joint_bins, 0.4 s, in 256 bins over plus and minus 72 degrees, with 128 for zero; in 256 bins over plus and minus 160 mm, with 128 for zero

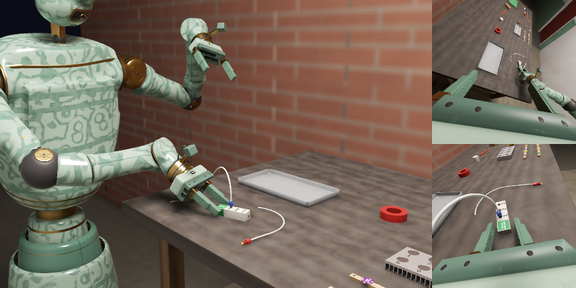R joints 69 1 -83 81 24 -84 -78, 623 89 18, 84 15 -52, 18 -98 0, 42. L joints 7 62 65 139 -123 120 -5, 370 385 310, 75 -27 -61, -11 -95 29, 110. Torso joints 232. Camera 1296 -704 436, -64 73 -24, 76 65 -1

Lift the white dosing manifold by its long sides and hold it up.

128 128 128 128 127 128 128 0 128 128 128 128 128 128 128 255 128
